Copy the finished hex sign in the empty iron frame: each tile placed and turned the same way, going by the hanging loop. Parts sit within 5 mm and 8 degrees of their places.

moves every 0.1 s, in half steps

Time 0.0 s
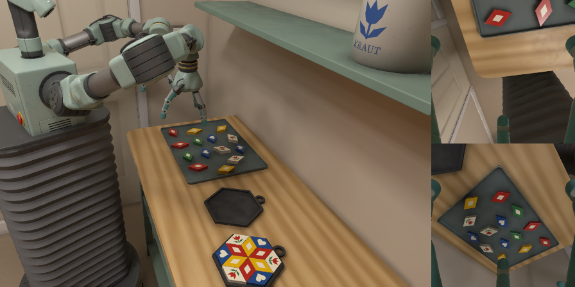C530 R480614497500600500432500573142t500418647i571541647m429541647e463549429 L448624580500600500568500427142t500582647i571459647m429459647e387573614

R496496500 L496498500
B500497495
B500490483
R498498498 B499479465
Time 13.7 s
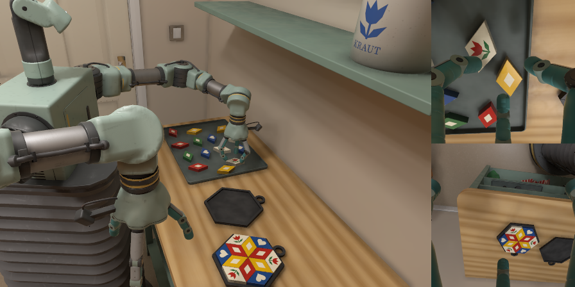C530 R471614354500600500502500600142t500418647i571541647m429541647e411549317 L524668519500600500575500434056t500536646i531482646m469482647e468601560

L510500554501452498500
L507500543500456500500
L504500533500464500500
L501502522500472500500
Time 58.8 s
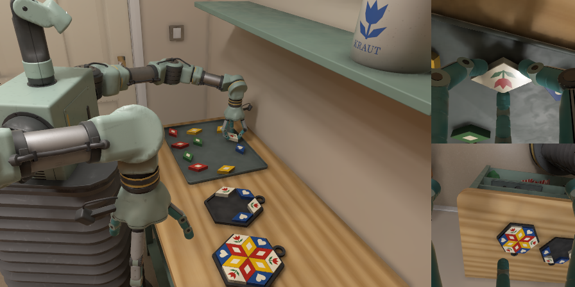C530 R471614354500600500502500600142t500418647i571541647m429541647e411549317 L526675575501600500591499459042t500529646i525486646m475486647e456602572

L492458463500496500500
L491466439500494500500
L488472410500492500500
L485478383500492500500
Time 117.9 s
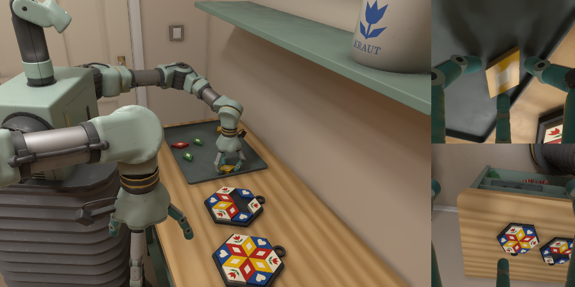C530 R471614354500600500502500600142t500418647i571541647m429541647e411549317 L517678514500600500597500477056t500536646i531482647m469482647e467603561

L497468501
L497470501
L497478501
hold
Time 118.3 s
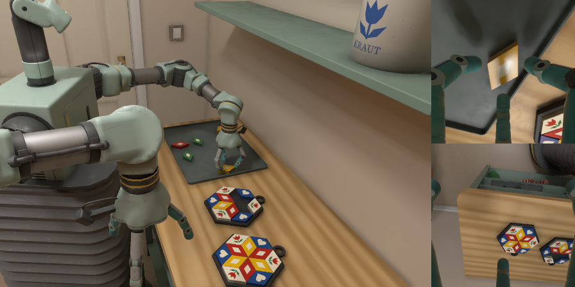C530 R471614354500600500502500600142t500418647i571541647m429541647e411549317 L517674514500600500597500477056t500536646i531482647m469482647e467601562

hold
hold
hold
L499506502500502500500
L499516502500504500500
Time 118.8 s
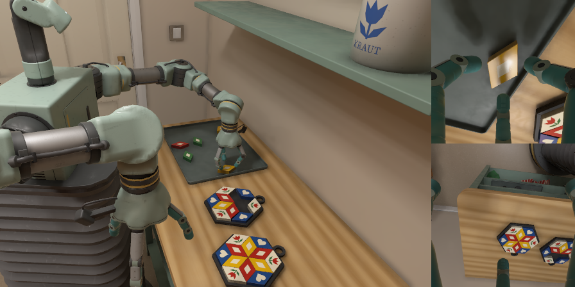C530 R471614354500600500502500600142t500418647i571541647m429541647e411549317 L517674514500600500597500476056t500536646i531482647m469482647e467601562

L499526502
L499530502
L499522502
hold
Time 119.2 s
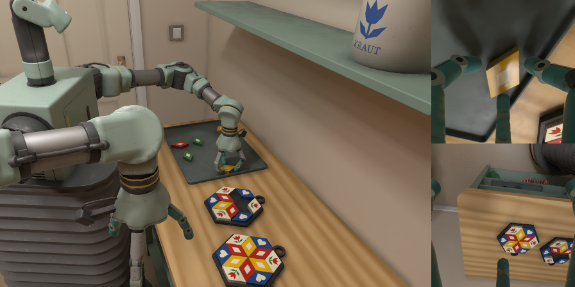C530 R471614354500600500502500600142t500418647i571541647m429541647e411549317 L517678514500600500597500475056t500536646i531482647m469482647e467603561

L497502501
Lt500497501i496502500m504502500
Lt500489501i489506500m511506500
Lt500488500i489506500
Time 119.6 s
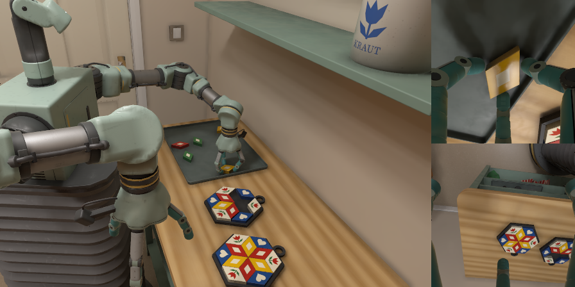C530 R471614354500600500502500600142t500418647i571541647m429541647e411549317 L517679514500600500597500475044t500529647i526485647m474485647e467603561

Lt500497499i496502499m504502499
Lt500496497i492504496m507503496
Li492505496
Lm506503498
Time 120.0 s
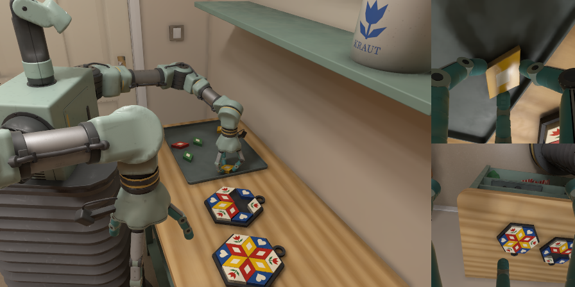C530 R471614354500600500502500600142t500418647i571541647m429541647e411549317 L517679514500600500597500475042t500529646i526485647m476486646e467603561

Lt500496499
Li493504497
hold
hold
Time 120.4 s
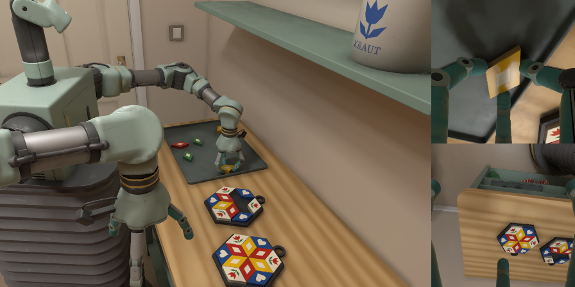C530 R471614354500600500502500600142t500418647i571541647m429541647e411549317 L517679514500600500597500475042t500529646i526486646m475487646e467603561

L499480502
L498462499
L500452493500492500500
L500454484500480500500
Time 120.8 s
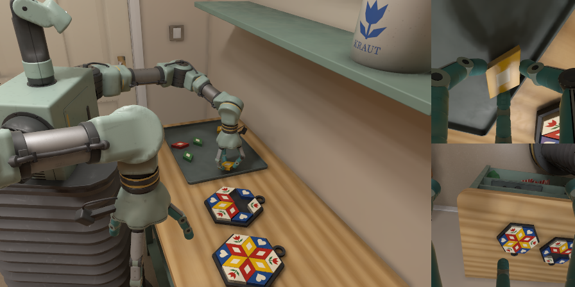C530 R471614354500600500502500600142t500418647i571541647m429541647e411549317 L517674513500600500597500477042t500529646i526486646m475487646e467601561

L504462470500458500500
L508468454500438500500
L513474434500422500500
L516480421500414500500
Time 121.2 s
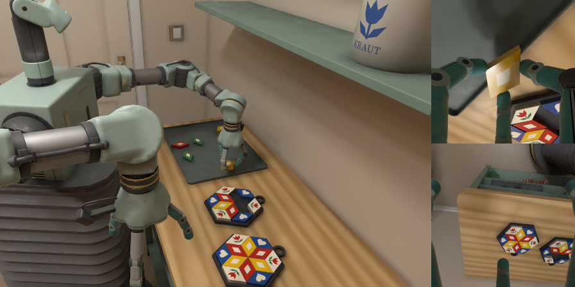C530 R471614354500600500502500600142t500418647i571541647m429541647e411549317 L519669506500600500600500509042t500529646i526486646m475487646e470600558

L517484411500410500500m507501498
L517488408500408500500
L517492408498408499500
L517496408498408499500
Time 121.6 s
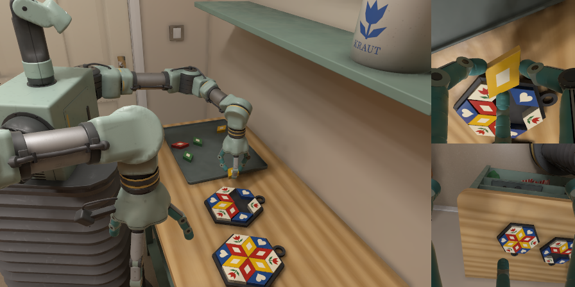C530 R471614354500600500502500600142t500418647i571541647m429541647e411549317 L522668491500600500583500556042t500529646i526486646m476486646e476603547

L517498408498408499500
L517498408500408500500
L517498408500408500500
L517500408501408498500e527528407
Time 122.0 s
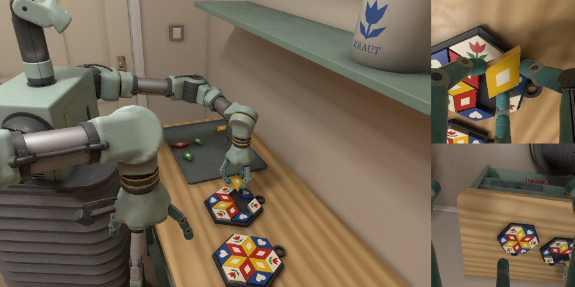C530 R471614354500600500502500600142t500418647i571541647m429541647e411549317 L525668476500600500545500589042t500529646i526486646m476486646e482606534

L517502408499408497500e523530405
L516506410498408499500e517534403
L515508419498412499500
L513510431498416499500
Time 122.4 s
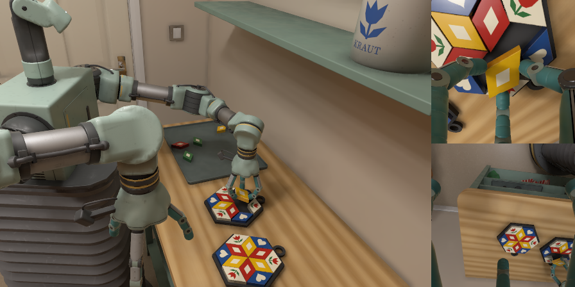C530 R471614354500600500502500600142t500418647i571541647m429541647e411549317 L528669462500600500497500600042t500529646i526486646m476486646e485611520

L509514449500432500500m506503498e507510437
L505516464500450500500e504506454
L502512480500472500500
hold
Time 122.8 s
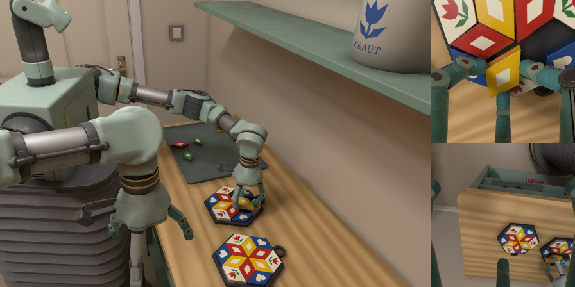C530 R471614354500600500502500600142t500418647i571541647m429541647e411549317 L529672456500600500470500595042t500529646i526486646m476486646e485613512

hold
L497496501498498499500
hold
hold
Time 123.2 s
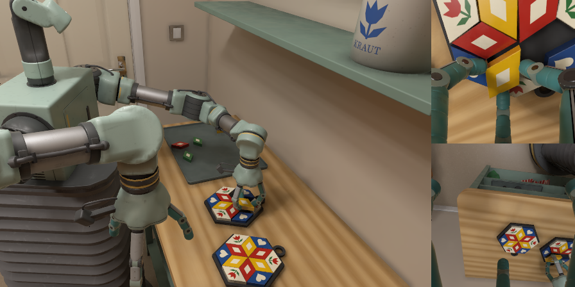C530 R471614354500600500502500600142t500418647i571541647m429541647e411549317 L529672455500600500468500595042t500529646i526486646m476486646e485613511

hold
L497504501
L498508499
L498512499500498500500
L497512501
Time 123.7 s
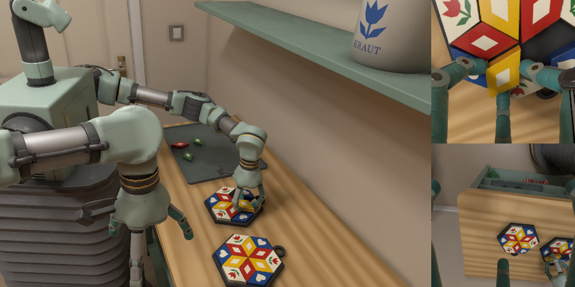C530 R471614354500600500502500600142t500418647i571541647m429541647e411549317 L529674455500600500468500595042t500529646i526486646m476486646e485614511

L496510502
L496506502
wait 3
Lt500497499i494502498m505502498
Lt500499500i498501500m502501500
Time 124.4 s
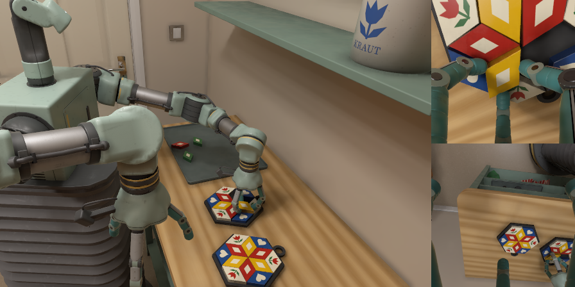C530 R471614354500600500502500600142t500418647i571541647m429541647e411549317 L529675455500600500468500595042t500529646i526485646m476486646e485615511

Lt500501500i501500500m499500500
Lt500502500i502499500m498499500
Lt500503500i503498500m497498500
Lt500504500i504498500m496497500
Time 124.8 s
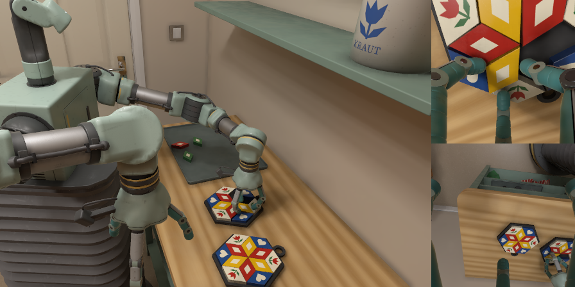C530 R471614354500600500502500600142t500418647i571541647m429541647e411549317 L529675455500600500468500595046t500531646i528484646m474485646e485615511

Lt500504500i503498500m496497500
Lt500503500m497498500
Lt500502500i501499500
Lm499499500
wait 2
L496490502
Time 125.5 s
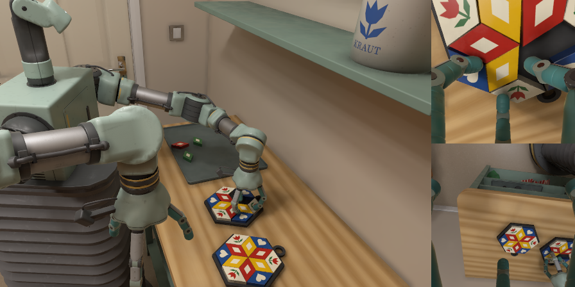C530 R471614354500600500502500600142t500418647i571541647m429541647e411549317 L529675455500600500468500595055t500536647i531483646m469482647e485615511

L495482504
L490474513500506500500
L483470525500510500500
L471472546500520500500
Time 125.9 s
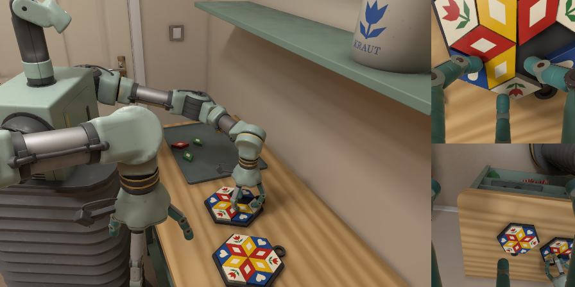C530 R471614354500600500502500600142t500418647i571541647m429541647e411549317 L528672456500600500470500595055t500536647i531482646m469482647e485613513

L458474568500530500500
L443480594500538500500
L431482615500542500500
L421488627500544500500
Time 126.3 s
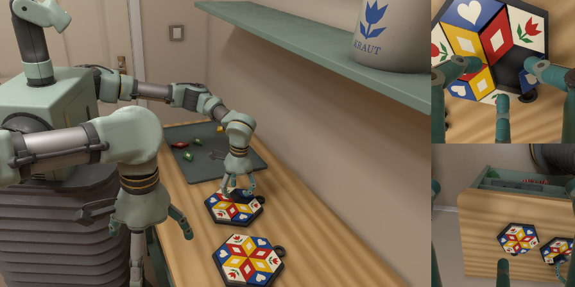C530 R471614354500600500502500600142t500418647i571541647m429541647e411549317 L521669469501600500487500599055t500536647i531482646m469482647e482611529

L416490632500544500500
L416494632502544501500
L417496630501544503500
L419498631501544503500
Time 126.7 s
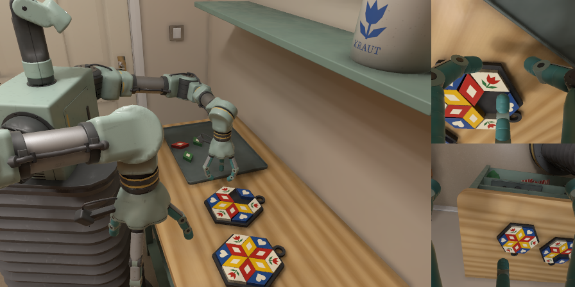C530 R471614354500600500502500600142t500418647i571541647m429541647e411549317 L508668490501600500512500599055t500536647i531482646m469482647e473609551

L418498633501544503500
L418500633502544501500
L416498632500544500500
L417498630500544500500
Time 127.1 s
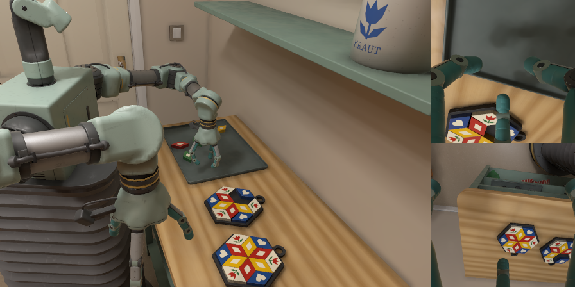C530 R471614354500600500502500600142t500418647i571541647m429541647e411549317 L496668511501600500535499593055t500536647i531482646m469482647e458606570

L417498630500544500500
L419500631502544501500
L419500631502544501500
L419502631502544501500
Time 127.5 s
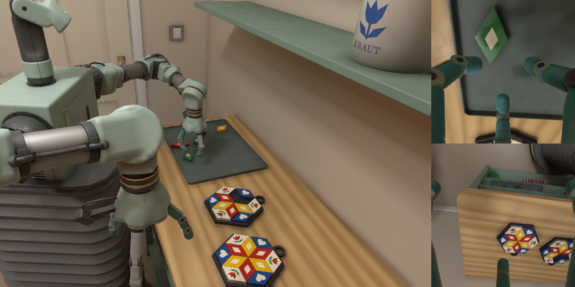C530 R471614354500600500502500600142t500418647i571541647m429541647e411549317 L483668532501600500557499582055t500536647i531482646m469482647e437602585

L418506628500544500500
L425510616500542500500
L437512600500540500500
L452516574502532501500
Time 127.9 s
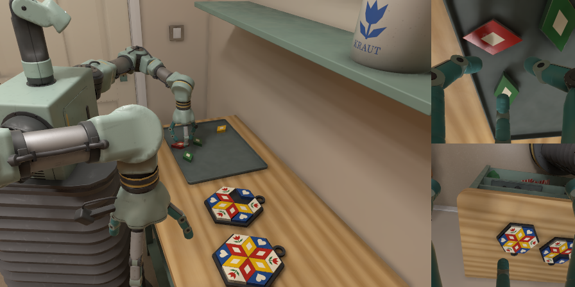C530 R471614355500600500502500600142t500418647i571541647m429541647e411549317 L471670551501600500575500567055t500536647i531482646m469482647e416597593

L467516553502524501500
L481512528
L490506513
L495502504500502500500
